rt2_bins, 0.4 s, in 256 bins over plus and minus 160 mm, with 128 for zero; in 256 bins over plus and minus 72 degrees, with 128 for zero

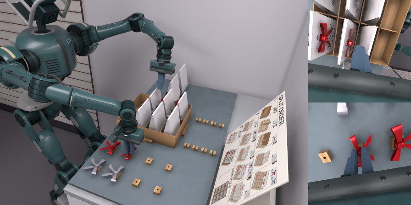R 601 -136 43, 0 0 -100, -99 -14 0, 9. L 562 181 185, 3 -26 -97, -99 -13 0, 0. Base. Camera 1053 -726 778, -42 72 -55, 86 51 1

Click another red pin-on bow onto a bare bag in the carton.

0 128 128 133 128 128 128 240 128 127 125 128 128 128 255 128 128 128
